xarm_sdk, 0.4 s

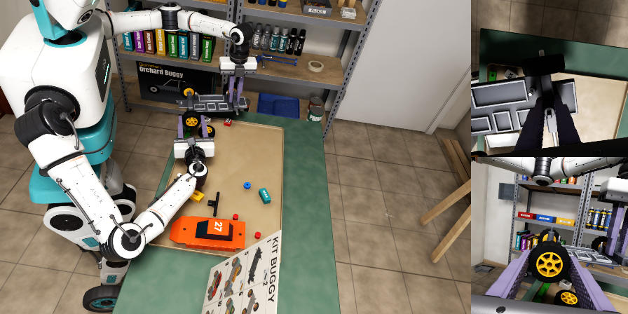R 388 63 145, 0 100 0, 100 0 0, 66. L 559 174 154, 0 0 -100, 100 0 0, 17. Base. Camera 334 -836 901, 17 67 -72, 98 -15 9
right.set_servo_cartesian([388.3, 62.8, 145.0, 167.4, -89.8, 102.4])
right.set_gripper_position(438)
left.set_servo_cartesian([558.8, 174.4, 153.5, -179.9, 0.0, 90.1])
left.set_gripper_position(114)
base.move(0.0, 0.0, 0.0)

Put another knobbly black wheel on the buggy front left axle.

right.set_servo_cartesian([388.5, 79.9, 144.3, -40.3, -89.7, -49.4])
right.set_gripper_position(375)
left.set_servo_cartesian([558.5, 174.4, 154.5, -179.5, -0.1, 90.1])
left.set_gripper_position(2)
